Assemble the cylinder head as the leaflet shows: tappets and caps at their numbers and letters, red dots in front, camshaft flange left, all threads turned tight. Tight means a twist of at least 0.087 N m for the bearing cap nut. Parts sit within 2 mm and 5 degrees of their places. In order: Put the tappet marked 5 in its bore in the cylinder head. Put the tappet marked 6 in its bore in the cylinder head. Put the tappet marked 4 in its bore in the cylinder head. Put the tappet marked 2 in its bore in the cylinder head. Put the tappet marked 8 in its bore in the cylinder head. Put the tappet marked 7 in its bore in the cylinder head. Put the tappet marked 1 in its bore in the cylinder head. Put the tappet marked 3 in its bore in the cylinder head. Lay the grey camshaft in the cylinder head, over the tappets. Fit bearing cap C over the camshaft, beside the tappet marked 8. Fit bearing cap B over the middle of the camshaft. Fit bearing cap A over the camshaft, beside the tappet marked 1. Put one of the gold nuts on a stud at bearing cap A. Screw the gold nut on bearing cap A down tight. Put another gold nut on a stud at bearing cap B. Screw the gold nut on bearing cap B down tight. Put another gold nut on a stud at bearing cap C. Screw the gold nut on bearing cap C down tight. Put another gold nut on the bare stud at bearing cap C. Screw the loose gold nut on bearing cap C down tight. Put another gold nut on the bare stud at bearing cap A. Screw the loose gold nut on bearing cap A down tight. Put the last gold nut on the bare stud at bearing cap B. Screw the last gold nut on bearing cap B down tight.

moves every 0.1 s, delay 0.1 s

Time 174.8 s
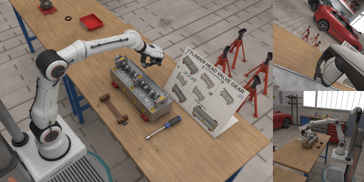C549 R521754516501600500587500550000t524552655i526577658m509563592r486560582l469558574e416672430

R494487488501482501500
R494486487501482501500
R494487487500482501500
R494489487500482501500
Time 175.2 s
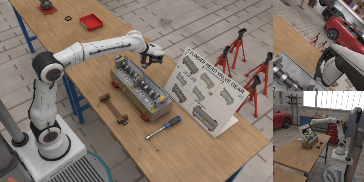C549 R519748511501600500569499572000t524552655i526577658m509563592r486560582l469558574e415670425

R494492488500482501500
R495493487500482502500
R495495487500482502500
R494495488501482502500
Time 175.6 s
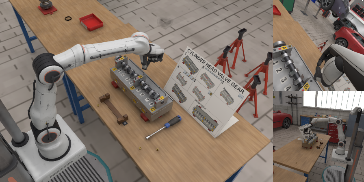C549 R517744506501600500547500588000t524552655i526577658m509563592r486560582l469558574e416670423

R494496488500482502500
R494496487500482501500
R494497488500482501500
R494498487500482502500
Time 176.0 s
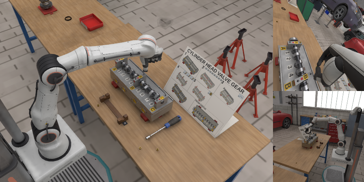C549 R515742501502600501520499598000t524552655i526577658m509563592r486560582l469558574e419671423

R495501489499484502500
R495504490499486502500
R496511493499490502500
R498516495499494502500
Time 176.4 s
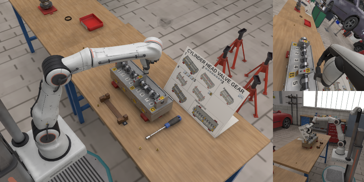C549 R513742496501600501495499600000t524552655i526577658m509563592r486560582l469558574e423673423

R498511497
hold
hold
hold
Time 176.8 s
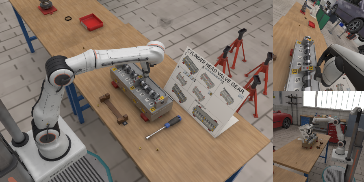C549 R512747495500600500490500599000t524552655i526577658m509563592r486560582l469558574e426674424

R499502500
R499504501
R499504500
R499502499
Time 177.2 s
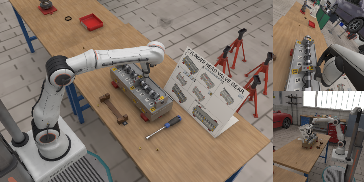C549 R512748495499600500490500599000t524552655i526577658m509563592r486560582l469558574e426674424

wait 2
Rt500504498i500496498
Rt500501499i500499499
Rt500499500i500501500
Rt500498500
Rt500497500i500502500
Rt500497500i500503500
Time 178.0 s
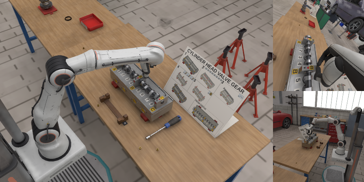C549 R512749495500600500490500599000t524552655i526578658m509563592r486560582l469558574e426674424

Rt500495500i499508500m500500503r500499503l500499502
Ri499507499m500499508r500498506
Rt500498500m500500509r500499506l501498508
Rm499500508r500500505
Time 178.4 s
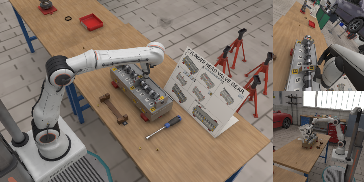C549 R512749495500600500490500599005t524547655i526585657m509563595r486558585l469557576e426674424

R500500499t500503500i500499500m499499507r500499507l501499507
R507503499t500506499i500496499m500499503r500499504l500500503
R513506499t500503500i500497500m500500503r500499504l500500502
R510505499t500503498i500497498m500501500r500500501
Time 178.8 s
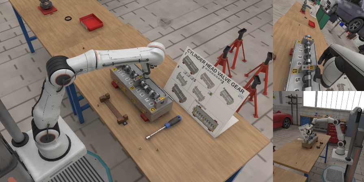C549 R513749495500600500490500599003t524549655i525585657m509561604r486557593l470556584e427675424

Rt500499500i500499500m500500501r500500501
R499499499m500500501
Ri500500501
R499500500
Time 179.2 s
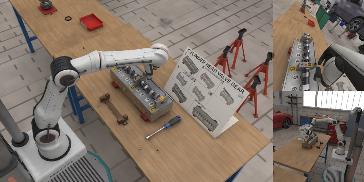C549 R516751495499600500490500599001t524551654i525583656m509562605r486557594l469556584e430676425

R498500506
R495500510
R480500506
R468499497
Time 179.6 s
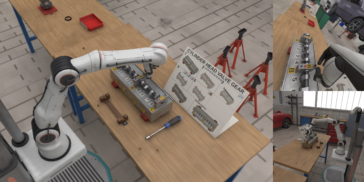C549 R515751497499600500490500599001t524550654i526584657m509562605r486557594l469556584e430676426

R473497488t504501500
R491497484t506505499
R518499489500500500500t502501500
R532500499t500501500
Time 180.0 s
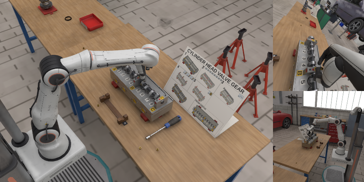C549 R507751493500600500490500599002t525549655i526584657m509562605r486557594l469556584e421672422

R523501511t499500500
R507501516
R481500511
R467498499
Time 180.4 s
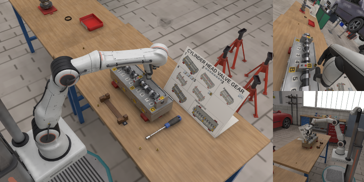C549 R516751497499600500490500599001t525550655i526584657m509562605r486557594l470556584e430676426

R473497488
R492498484t505506498
R518499488t501502499
R531499499
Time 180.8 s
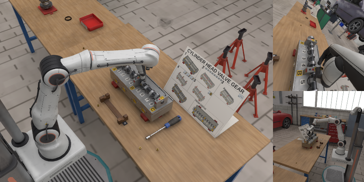C549 R507751493500600500490500599002t524549655i526584657m509562605r486557594l470556584e421672422

R524500511
R507501516
R481501511t500499500
R466499499
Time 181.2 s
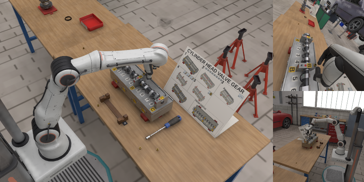C549 R516751497499600500490500599001t525550654i526584657m509562605r486557594l470556584e430676426

R473497488
R492497484t505506499
R518498488t501502500
R531499499t500501500
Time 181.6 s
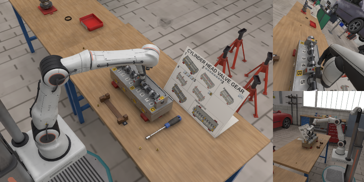C549 R507751493500600500490500599002t525549655i526584657m509562605r486557594l470556584e421672422

R523501511t499500500
R507501516
R481501511
R467499499
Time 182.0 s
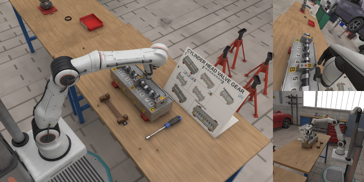C549 R516751497499600500490500599001t524550655i526584657m509562605r486557594l470556584e430676425

R473497488
R491498484t506505498
R517499488t502501499
R531499499t501500500
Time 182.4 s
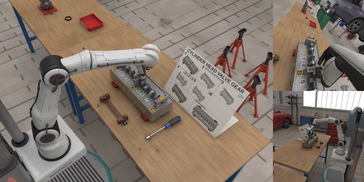C549 R507751493500600500490500599002t524550655i526584657m509562605r486557594l470556584e421672422

R524501511t499500500
R506502516
R480500511
R466498499
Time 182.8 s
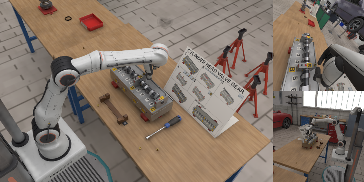C549 R516751497499600500490500599001t525550654i526584657m509562605r486557594l470556584e430676425

R473497488
R492498484t505505499
R518499488t501501500
R531500499
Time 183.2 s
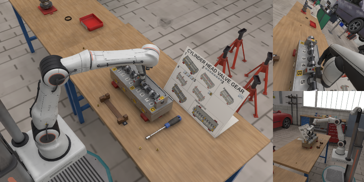C549 R507751493500600500490500599002t524550655i526584657m509562605r486557594l470556584e421672422

R523501511
R506501516
R481500512
R467499499
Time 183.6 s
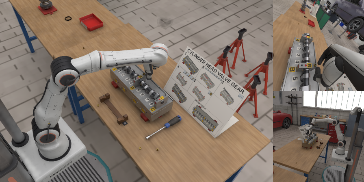C549 R516751497499600500490500599002t525550655i526584657m509562605r486557594l470556584e430676426

R473498487
R488498483
R516498489t503502499
R531500499t501501500
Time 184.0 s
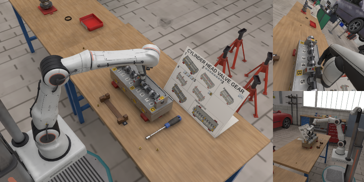C549 R507751493500600500490500599002t524549655i526584657m509562605r486557594l470556584e421672422

R523502511
R504502516t499500500i500498499
R480499511
R466498499
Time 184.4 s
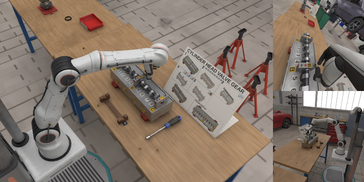C549 R516751497499600500490500599001t525550655i526584657m509562605r486557594l470556584e430676426

R473498488
R489499483t509505499
R517499489
R531499500t501500500
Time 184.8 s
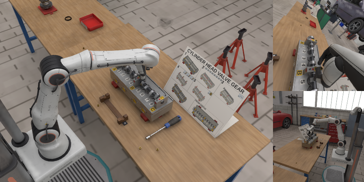C549 R507751493500600500490500599002t524549655i526584657m509562605r486557594l470556584e421672422

R523501511t499500500
R504502516
R480500511
R467499499
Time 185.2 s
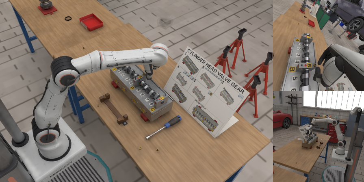C549 R516751497499600500490500599001t524550655i525584657m509562605r486557594l470556584e430676426

R473498488t505500500
R489498483t509504499
R516498488
R531500498t500501500
